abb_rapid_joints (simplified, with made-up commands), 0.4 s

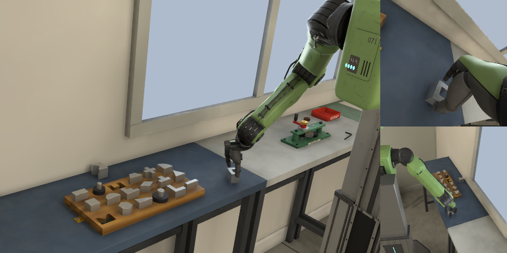R joints -46 39 106 -82 121, 90 -458 45, -15 2 -99, -17 -98 1, 38, tips 15 10 124, 15 83 125, 7 43 74, -10 40 66. Torso joints 926. Camera 1028 752 786, -49 -79 -37, -87 48 12
MoveAbsJ [-46.1,39.5,105.6,-81.5,120.9], v10, fine, tool0;
g_MoveTo 37.5;
Set_thumb [15.0,10.4,124.2];
Set_index [14.6,82.6,125.2];
Set_middle [6.6,43.2,73.6];
Set_ring [-10.0,40.1,65.8];
Set_torso [926.1];

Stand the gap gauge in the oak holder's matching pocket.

MoveAbsJ [-44.8,38.2,103.1,-79.7,119.3], v30, fine, tool0;
g_MoveTo 37.3;
Set_thumb [14.9,10.8,124.2];
Set_index [14.6,82.8,125.2];
Set_middle [6.6,43.2,73.7];
Set_ring [-10.0,40.0,65.5];
